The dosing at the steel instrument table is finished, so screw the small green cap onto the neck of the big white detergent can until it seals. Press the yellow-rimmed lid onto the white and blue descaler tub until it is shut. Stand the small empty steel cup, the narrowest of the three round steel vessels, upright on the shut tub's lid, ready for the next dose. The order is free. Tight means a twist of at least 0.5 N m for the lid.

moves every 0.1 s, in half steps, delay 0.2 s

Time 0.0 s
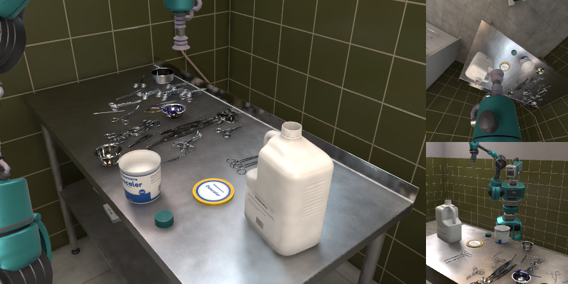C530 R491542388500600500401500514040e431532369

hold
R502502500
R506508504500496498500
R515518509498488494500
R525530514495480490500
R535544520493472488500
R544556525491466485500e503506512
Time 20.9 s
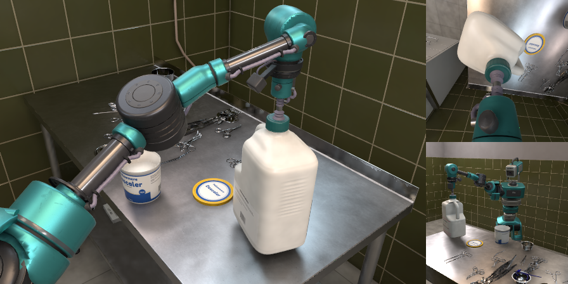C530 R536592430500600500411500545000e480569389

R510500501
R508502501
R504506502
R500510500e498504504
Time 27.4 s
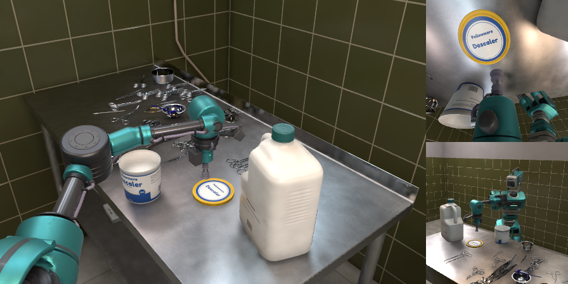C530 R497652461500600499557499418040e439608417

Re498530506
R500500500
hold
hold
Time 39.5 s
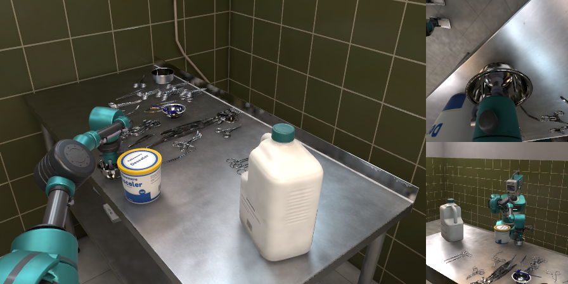C530 R429666490500600500482500598000e428612418

R498418500
R508410497
R527416486
R549424477
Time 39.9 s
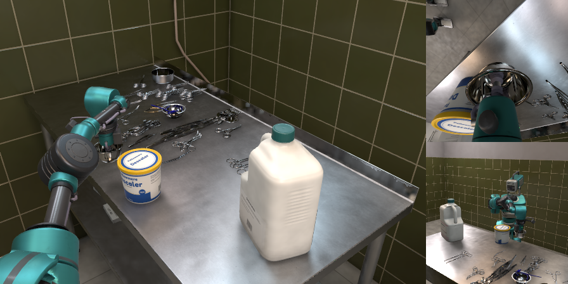C530 R429652490500600501482499598000e430609417

R560436466e482432469
R567452457498498498500
R563468450
R557480448
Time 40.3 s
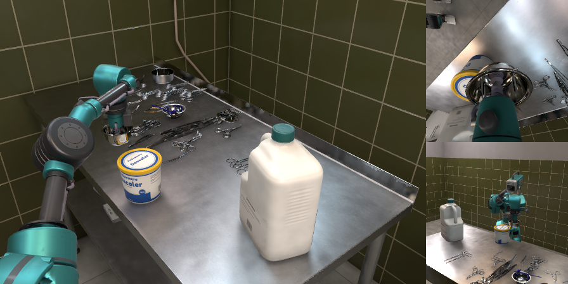C530 R442635483500600500481500598000e430595411

R545490453
R536498462
R524502474
R513500485
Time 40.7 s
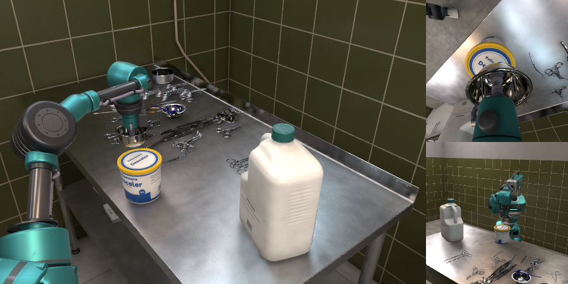C530 R452633472500600500481500598000e426585405

hold
hold
hold
R502514498
R502528496
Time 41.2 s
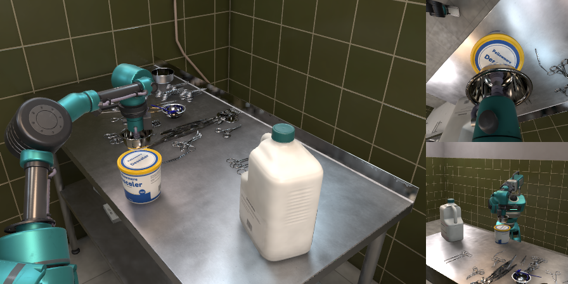C530 R454633471500600500481500598000e426584404

R502534496
R502532498
R502524498
R500516498
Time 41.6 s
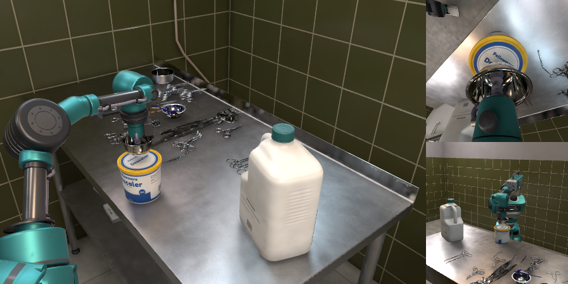C530 R454638470500600500481500598000e425585404

R500510500
R500508500500500500530
hold
R500506500
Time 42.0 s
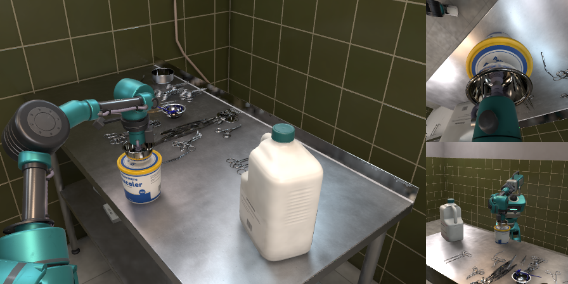C530 R454641470500600500481500598000e424585405

hold
R500504500
hold
hold
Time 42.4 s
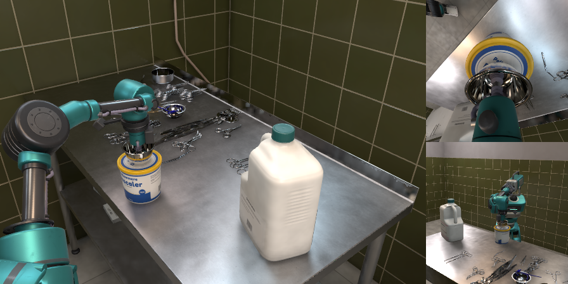C530 R454642469500600500481500598040e424586405

hold
R500486500
R500466500
R500442500
R502420498
R513410491
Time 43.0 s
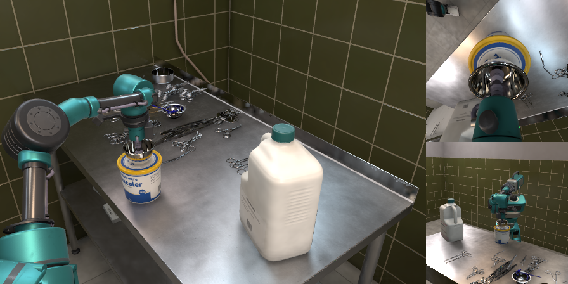C530 R454635470500600500481500598040e425584403

R527410482
R540418473
R546428469
R542444471
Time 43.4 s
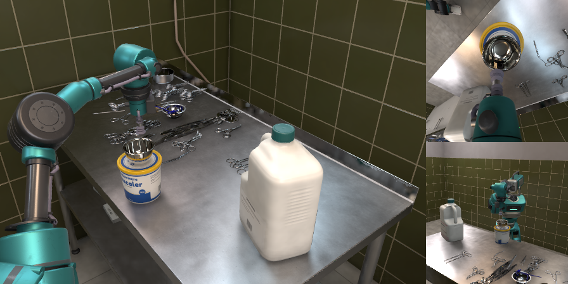C530 R460615466500600500481500598040e430579400

R534458476
R525472482500500500500
R513484491
R506494498
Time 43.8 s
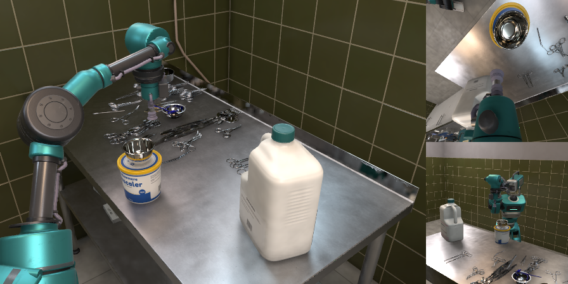C530 R468605460500600500481500598040e435575397

hold
R500500500
hold
hold
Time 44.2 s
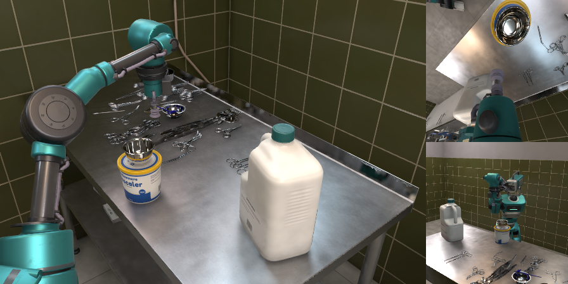C530 R468605460500600500481500598040e436575397

hold
hold
hold
hold
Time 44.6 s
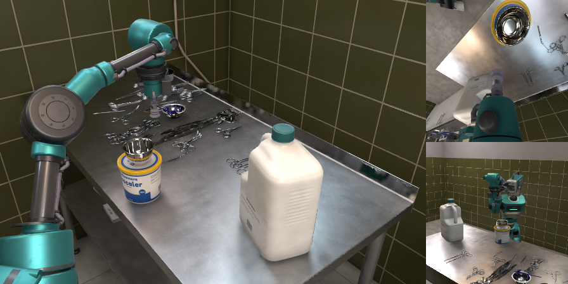C530 R468605460500600500481500598040e436575397

hold
hold
hold
hold
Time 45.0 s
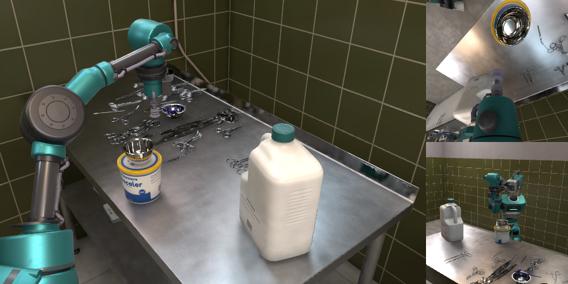C530 R468605460500600500481500598040e436575397

done
